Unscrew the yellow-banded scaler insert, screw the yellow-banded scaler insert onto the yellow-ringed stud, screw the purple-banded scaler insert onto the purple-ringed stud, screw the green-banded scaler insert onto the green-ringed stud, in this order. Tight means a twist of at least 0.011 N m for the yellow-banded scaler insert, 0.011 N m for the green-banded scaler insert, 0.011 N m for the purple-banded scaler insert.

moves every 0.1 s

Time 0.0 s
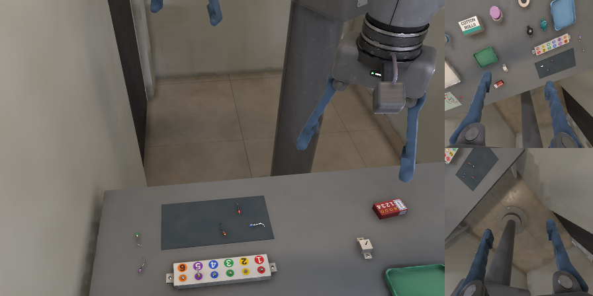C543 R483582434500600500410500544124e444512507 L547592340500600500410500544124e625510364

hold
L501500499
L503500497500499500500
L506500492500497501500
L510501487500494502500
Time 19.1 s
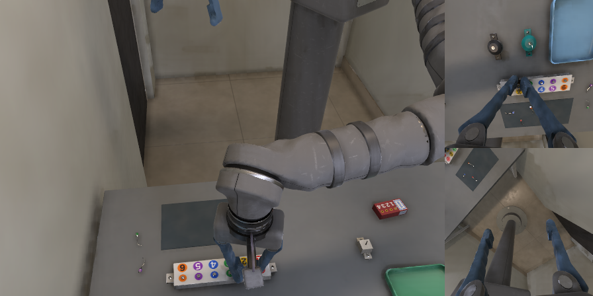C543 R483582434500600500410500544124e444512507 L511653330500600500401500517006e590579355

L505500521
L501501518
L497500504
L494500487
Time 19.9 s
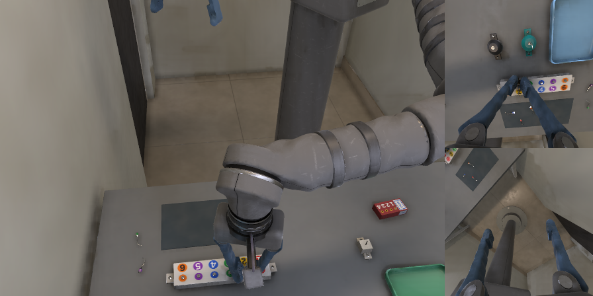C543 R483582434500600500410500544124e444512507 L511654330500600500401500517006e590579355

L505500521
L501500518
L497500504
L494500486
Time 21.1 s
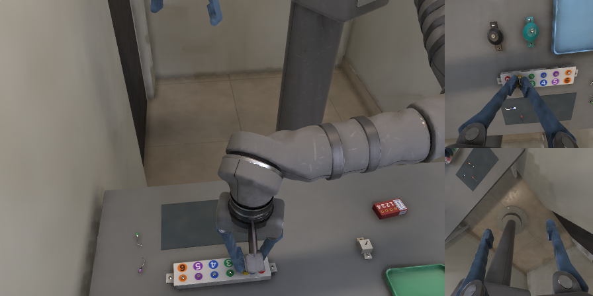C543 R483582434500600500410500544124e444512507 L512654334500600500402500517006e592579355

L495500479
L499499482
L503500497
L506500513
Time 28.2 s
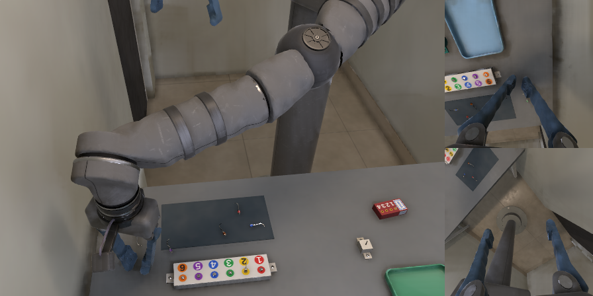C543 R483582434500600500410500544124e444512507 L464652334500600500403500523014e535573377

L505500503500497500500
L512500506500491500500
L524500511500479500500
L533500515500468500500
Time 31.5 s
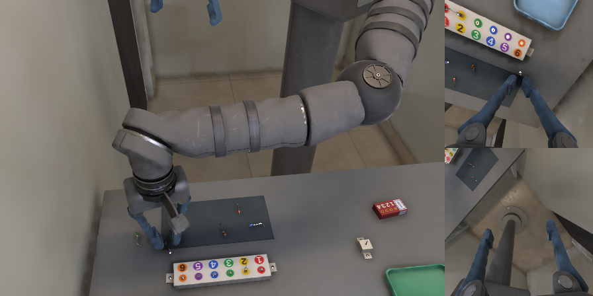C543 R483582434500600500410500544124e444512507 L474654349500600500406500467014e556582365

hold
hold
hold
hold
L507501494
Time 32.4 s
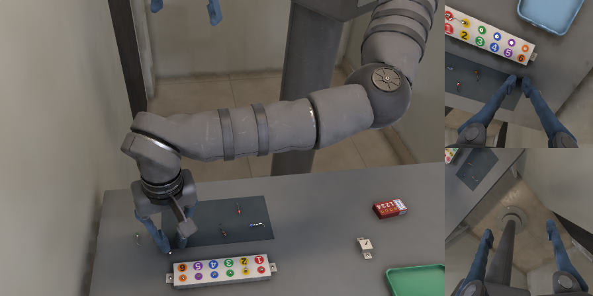C543 R483582434500600500410500544124e444512507 L478655346500600500405500469014e560583364

L506505496
L502503498
hold
L500502499
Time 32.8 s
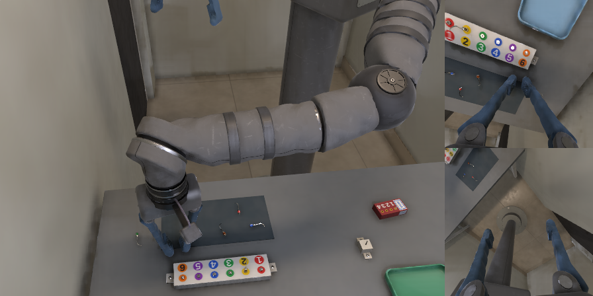C543 R483582434500600500410500544124e444512507 L479656345500600500404500470014e561583364

L500502499
L500501499
hold
L500499499
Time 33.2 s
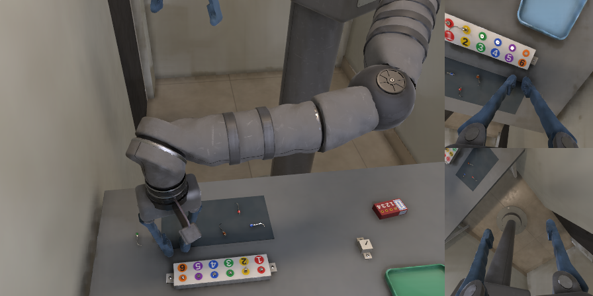C543 R483582434500600500410500544124e444512507 L479656345500600500404500470014e561583364

L499496500
L492494502
L485493505
L483496511
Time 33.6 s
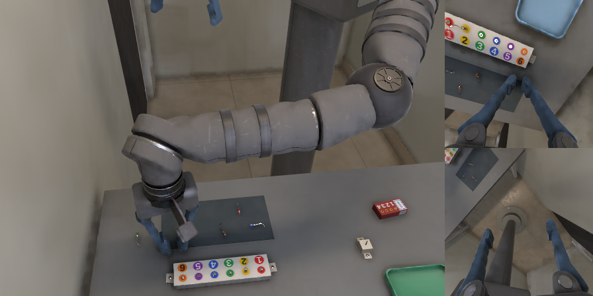C543 R483582434500600500410500544124e444512507 L478655346500600500405500470014e559582364

L485499517
L491500515
L495501509
hold
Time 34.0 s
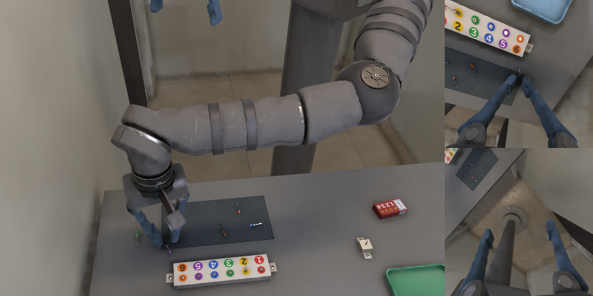C543 R483582434500600500410500544124e444512507 L474654350500600500405500470014e556582366

hold
hold
L500504501
L501508501
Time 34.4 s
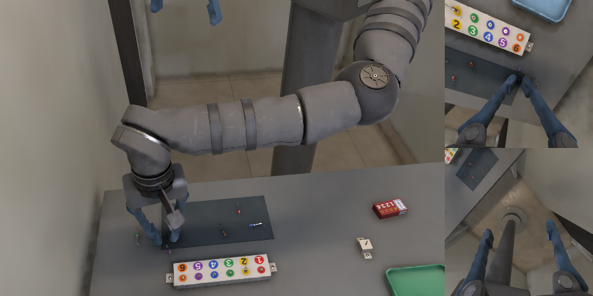C543 R483582434500600500410500544124e444512507 L474655350500600500405500470014e556582366

L501509501
L501507500
hold
hold
L500502500500501500486
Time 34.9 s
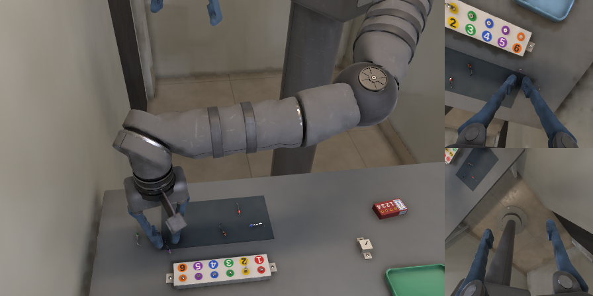C543 R483582434500600500410500544124e444512507 L474657350500600500405500470014e556583366

hold
hold
L500502500500500500500
hold
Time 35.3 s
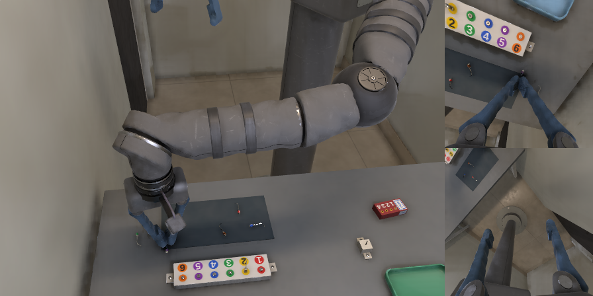C543 R483582434500600500410500544124e444512507 L474657350500600500404500471000e555584366

hold
hold
L500499500
L500497500
L500494500
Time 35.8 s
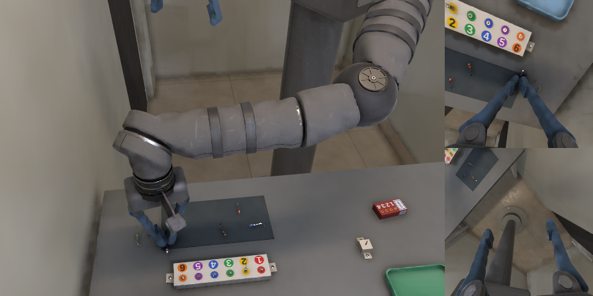C543 R483582434500600500410500544124e444512507 L474657350500600500404500471000e556584366

L500492499
hold
hold
hold
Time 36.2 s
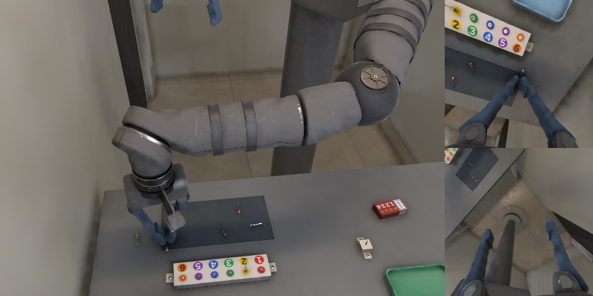C543 R483582434500600500410500544124e444512507 L474655350500600500404500471000e556583366

hold
hold
L500499500500507500500
L500497500500516500500
L501495500500532500500
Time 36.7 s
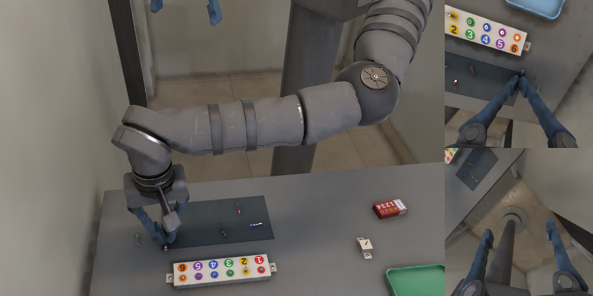C543 R483582434500600500410500544124e444512507 L474655350500600500402500480000e556583366

L502494499500546500500
L502492497500557500500
L503492495500563499500
L504492493500565499500
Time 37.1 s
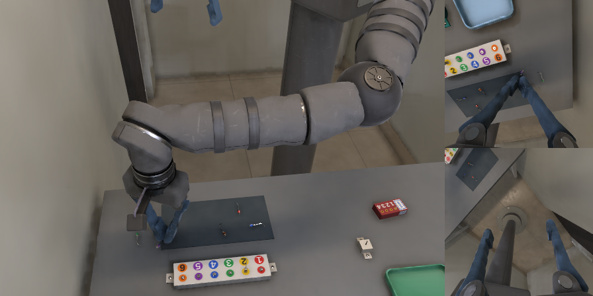C543 R483582434500600500410500544124e444512507 L475652349500600500409500541000e557583365

L505492492500566499500
L506492491500567500500
L507493491500568500500
L507493490500568500500
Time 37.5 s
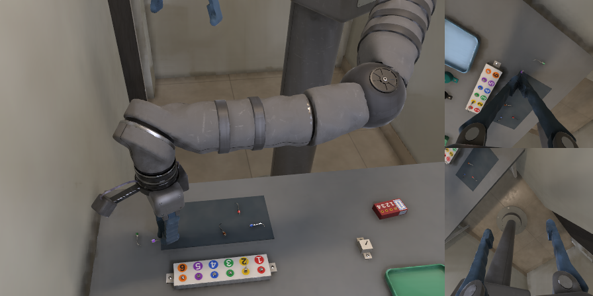C543 R483582434500600500410500544124e444512507 L477650346500600500461500592000e558583365

L507494490500567500500
L507494490500567500500
L507495489500567500500
L507495489499568500500
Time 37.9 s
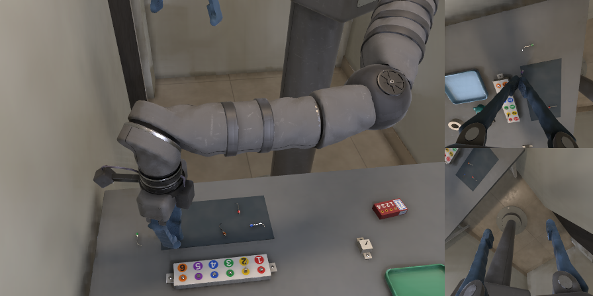C543 R483582434500600500410500544124e444512507 L479648343500600500535500594000e560583364

L507495489500568500500
L508495489500568500500
L508495487499566500500
L510495484496558498500
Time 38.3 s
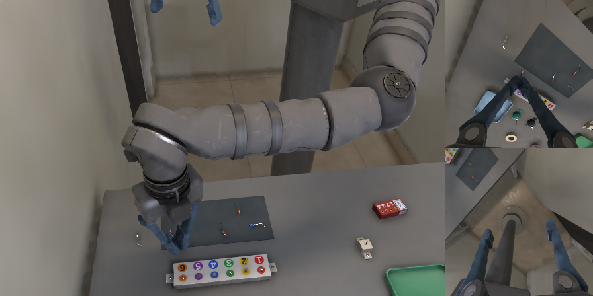C543 R483582434500600500410500544124e444512507 L481646339500600500589500545000e561583364

L511495482492548497500
L511495483486532496500
L509496485481517496500
L507497487477506496500
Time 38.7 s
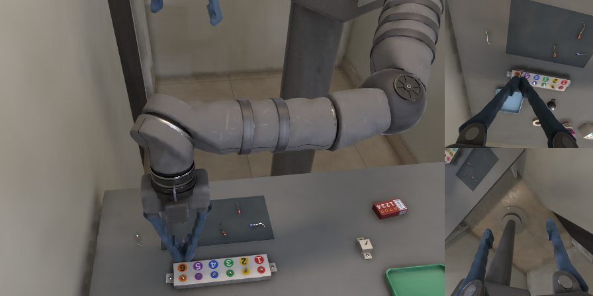C543 R483582434500600500410500544124e444512507 L485645334502599484599500512000e565584362

L506497488476502497500
L505498489475500497500e506501498
L505498490475500497500e504502499
L505498490475500497500
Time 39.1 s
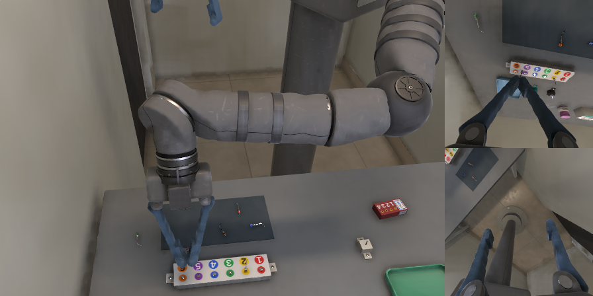C543 R483582434500600500410500544124e444512507 L487644330505590457599500511000e567585362

L505497490475500497500
L505497491475500497500
L504498491475500498500
L504498491475500498500
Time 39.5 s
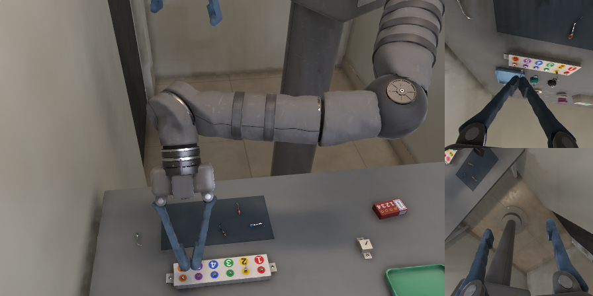C543 R483582434500600500410500544124e444512507 L488643327507575434599500511000e567587363

L504499491475500497500
L504499492475500497500
L504499492475500497500
L504500492475500497500
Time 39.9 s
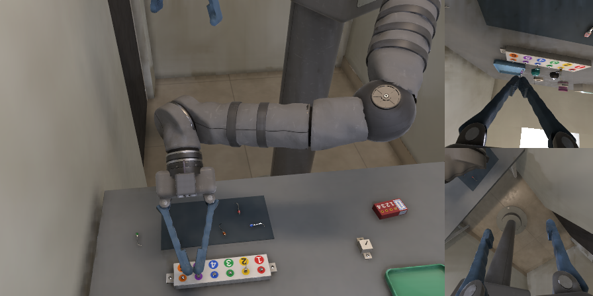C543 R483582434500600500410500544124e444512507 L490643324510554416599500512000e565591366

L504501493475500497500
L503502494475501497500
L503503495476501497500
L502503497477501498500
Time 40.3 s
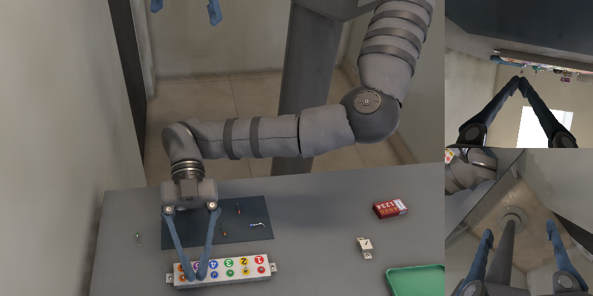C543 R483582434500600500410500544124e444512507 L491644322511529405599500511000e562596370

L501503498480500498500
L500505499485500499500
L500506499490500499500
L500507499
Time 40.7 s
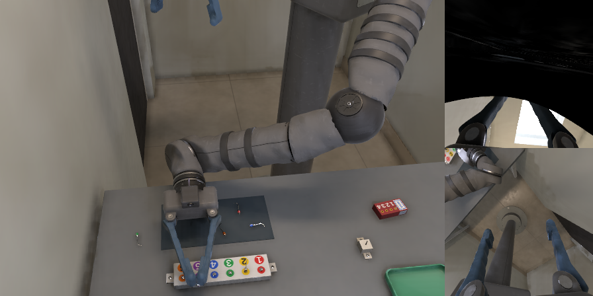C543 R483582434500600500410500544124e444512507 L491645322511513401599500511000e558600375

L501508501
L503506507500501500500
L505504514
L505500513
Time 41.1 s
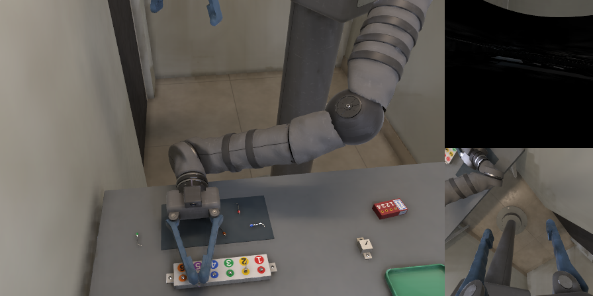C543 R483582434500600500410500544124e444512507 L492647324510512401599500510000e559602376

L503497508500500499500
L499492504498500494500
L496489504497501490500
L495489508497501490500
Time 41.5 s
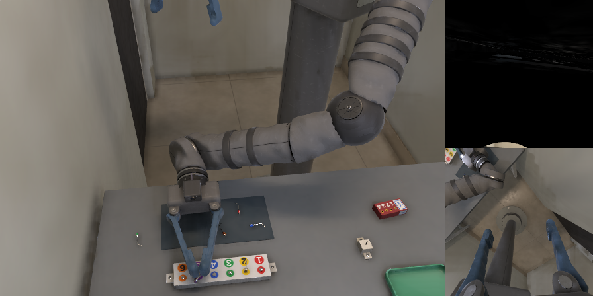C543 R483582434500600500410500544124e444512507 L491644326510510401599494510000e559603376

L496493512
L498496511
hold
hold
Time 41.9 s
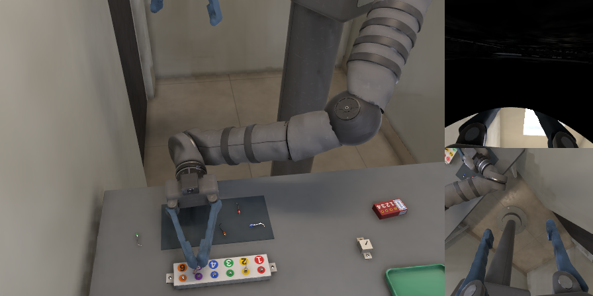C543 R483582434500600500410500544124e444512507 L491643329510508401599490510000e559604378

hold
hold
L499500500501500495500e497496498
L499500500501501490500e496494497
L499500499502501485500
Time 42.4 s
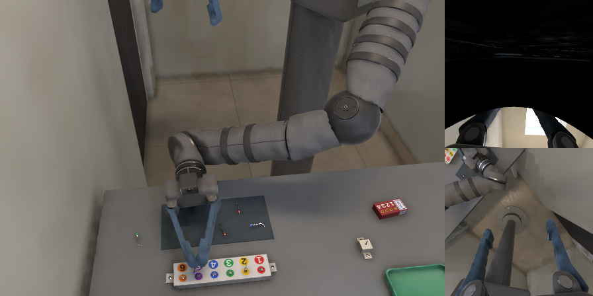C543 R483582434500600500410500544124e444512507 L491643329510509401599486509000e558603377

L499500499502501482500
L499500499502501481500
L499500500502501483500
L500500500502501488500
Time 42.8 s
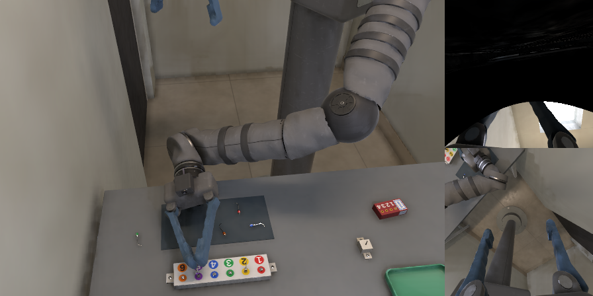C543 R483582434500600500410500544124e444512507 L490643329511508401594466508000e557601377

hold
hold
hold
hold
L500501500
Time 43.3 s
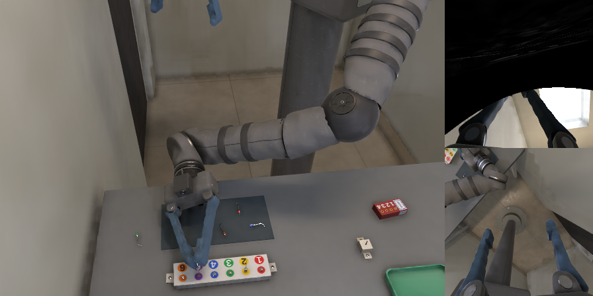C543 R483582434500600500410500544124e444512507 L490643329511509401592461507000e557601376

L500503500
L500504500
L500504500
L500503500
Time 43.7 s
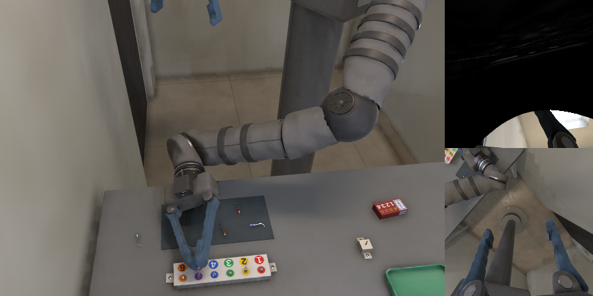C543 R483582434500600500410500544124e444512507 L490644329511509401592461507000e556601377

L500503500
hold
L500502500
hold
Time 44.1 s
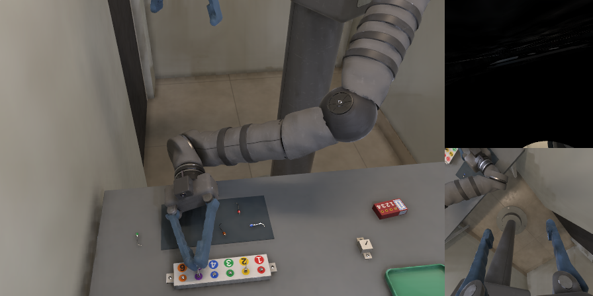C543 R483582434500600500410500544124e444512507 L490645329511509401592461507000e556601377

L500500500500500501500
L501500500499500506500
L501500500499499512500
L501500501498499517500
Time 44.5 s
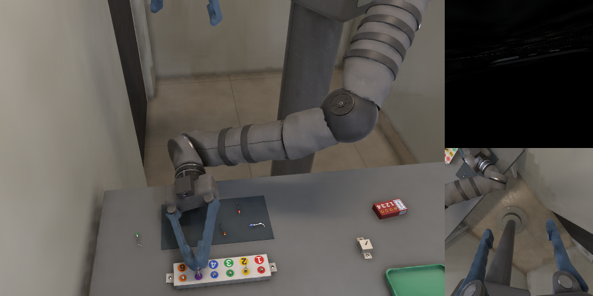C543 R483582434500600500410500544124e444512507 L490645329511509401595469507000e557602377

L501500501498498519500
L501500502498498520500
L501500501498498519500
L500500501499499514500
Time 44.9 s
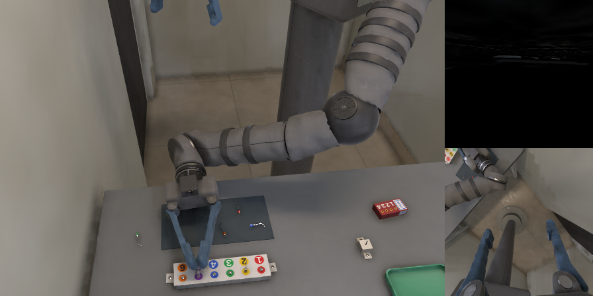C543 R483582434500600500410500544124e444512507 L491645329511509401599490510000e558604378

L500500501
hold
hold
hold
L500500501500500500510
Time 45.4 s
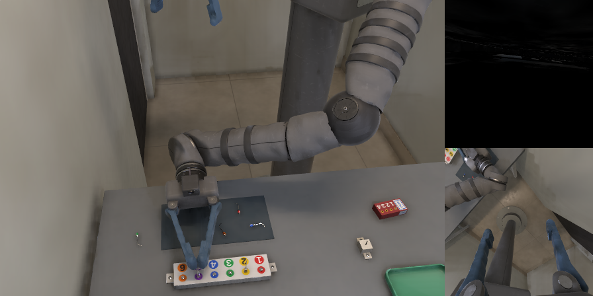C543 R483582434500600500410500544124e444512507 L491645329510509401599494510000e559604378

L500500501500500500508
hold
hold
L500500499501500500500
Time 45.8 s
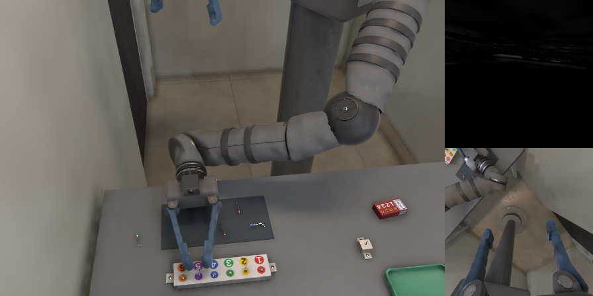C543 R483582434500600500410500544124e444512507 L491645330510509401599494510014e559605378

L500502499509499501500e503491491
L500503498520499503500
L500505498530499504500
L501506498537499505500
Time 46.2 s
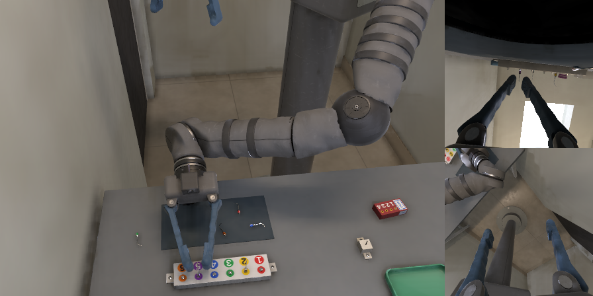C543 R483582434500600500410500544124e444512507 L491646329511531405599495510014e561601374

L500507499540499505500
L500507500542499506500
L500507501542499506500
L499507501542498506500
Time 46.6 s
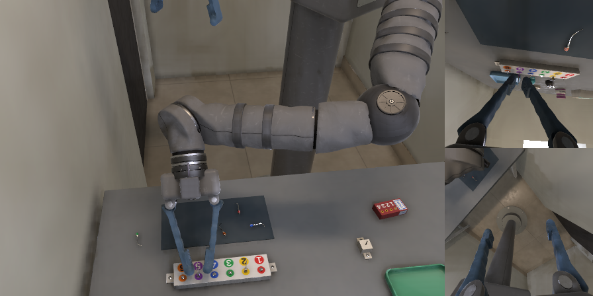C543 R483582434500600500410500544124e444512507 L491649329509570429600496509014e567593366

L499507502542499506500
L498506502542499506500
L499507502542499506500
L499506502541499507494
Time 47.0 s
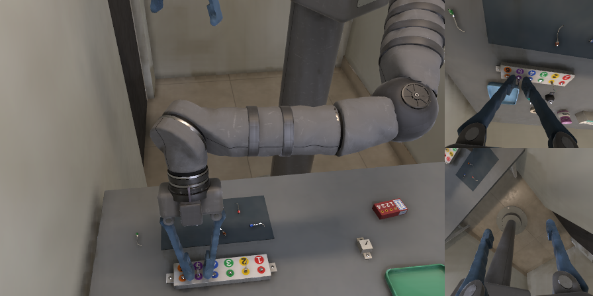C543 R483582434500600500410500544124e444512507 L491651329505595468600498509014e570588362

L499505502536499506500
L499504502529499505500
L499503502518499503500
hold
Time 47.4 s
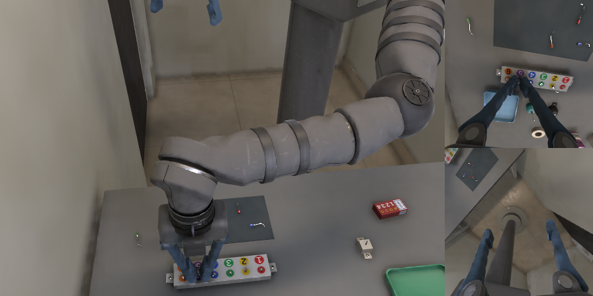C543 R483582434500600500410500544124e444512507 L491653330500600499599500510006e568585362

L500500500503500501500
hold
hold
hold
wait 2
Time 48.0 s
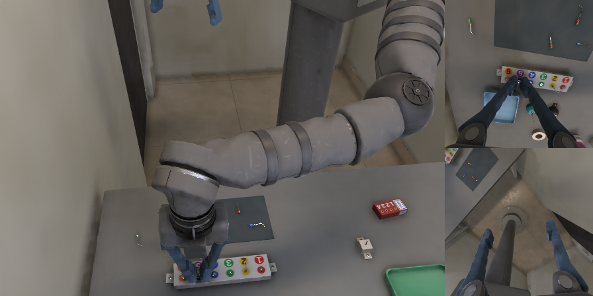C543 R483582434500600500410500544124e444512507 L491653330500600500599500510006e568585362

L499502494
L499503489
L501503489
L504503495
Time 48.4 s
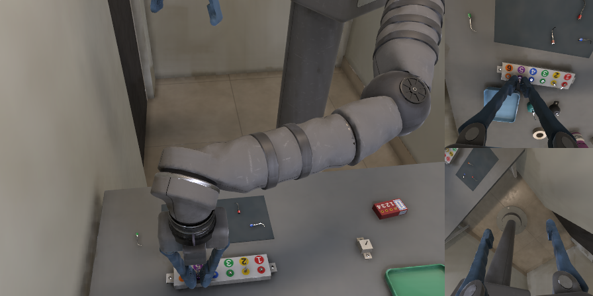C543 R483582434500600500410500544124e444512507 L491653327500600500599500510006e567585362

L503503509
L501502521
L497501521
L495500511
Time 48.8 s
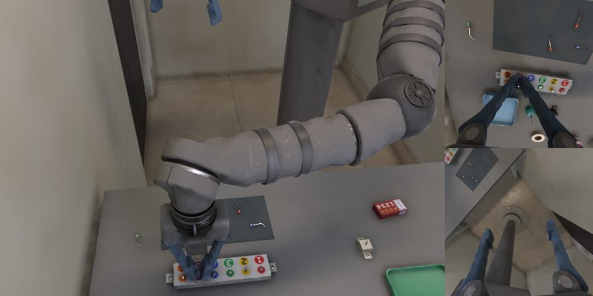C543 R483582434500600500410500544124e444512507 L491653332500600500599501510006e569586362

L497500493
L499500480
L503500480
L505499489
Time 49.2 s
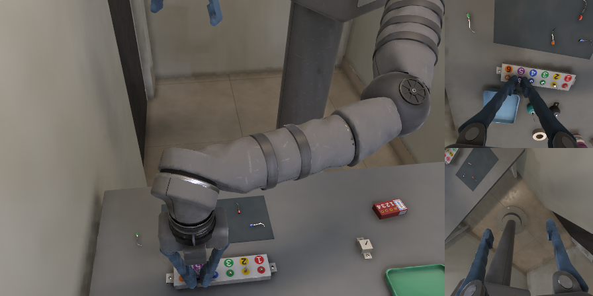C543 R483582434500600500410500544124e444512507 L491654327500600500599500510006e567585362

L503499507
L501500520
L497501520
L495500511
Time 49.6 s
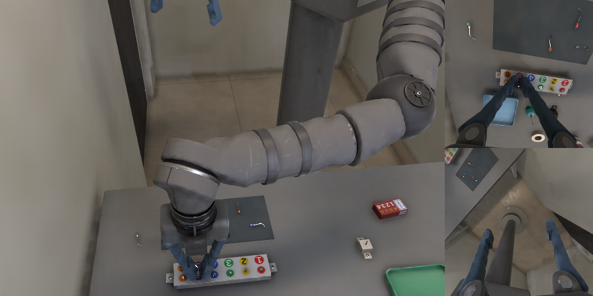C543 R483582434500600500410500544124e444512507 L491653332500600500599500510006e569586362

L497500494
L499500480
L503500479
L505500488
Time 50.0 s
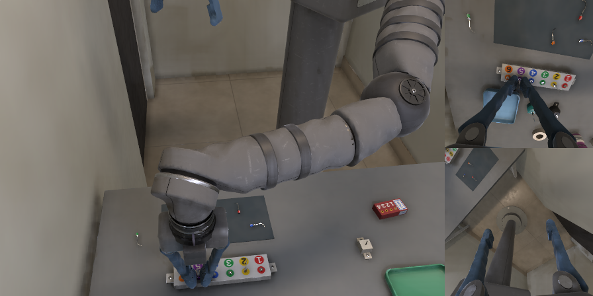C543 R483582434500600500410500544124e444512507 L491654327500600500599500510006e567585362

L503500507
L501500520
L497500520
L495500511
